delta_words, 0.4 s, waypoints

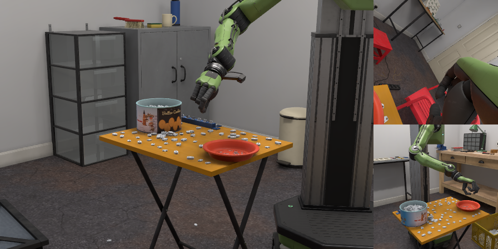R 41 307 1379, -37 89 -28, -13 -35 -93, 4, tips 18 34 106, 18 61 108, 6 44 74, -10 40 66. Base. Camera 444, 0 24 97, 100 -1 0

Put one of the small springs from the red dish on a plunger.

R right 35 up 17 near 7 tipaway 1 cw 27 tipright 12 open 1t500499500i500500500m500500500r500500499 B500500500
